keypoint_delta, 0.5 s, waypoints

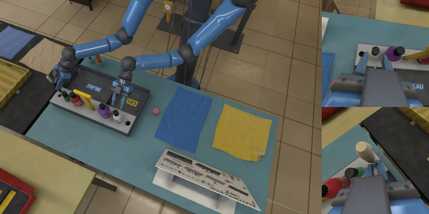R -583 965 622, -51 75 -43, -64 0 77, 15. L -205 904 474, -30 75 -60, -90 0 45, 41. Base. Camera 1911, 2 89 45, 100 -2 0

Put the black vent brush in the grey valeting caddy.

R501511502509500490491500512 L500500500 B500500500
